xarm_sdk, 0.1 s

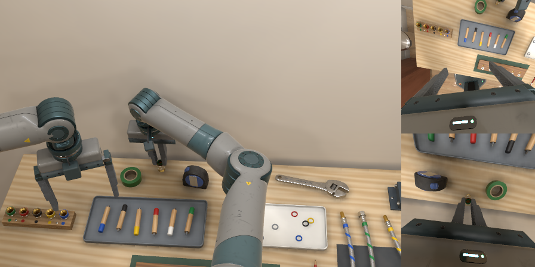R 772 -229 47, 10 -4 -99, 34 94 0, 17. L 522 -35 278, 0 0 -100, 0 -100 0, 128. Camera -281 -185 1310, 66 -11 -74, -24 -97 -7
right.set_servo_cartesian([771.9, -229.1, 46.8, 180.0, 6.2, 159.9])
right.set_gripper_position(116)
left.set_servo_cartesian([521.5, -35.1, 277.5, -179.9, 0.1, 0.1])
left.set_gripper_position(850)

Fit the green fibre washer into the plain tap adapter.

right.set_servo_cartesian([771.0, -229.1, 44.4, 180.0, 6.2, 159.9])
right.set_gripper_position(105)
left.set_servo_cartesian([521.8, -35.1, 277.4, -180.0, 0.0, 0.1])
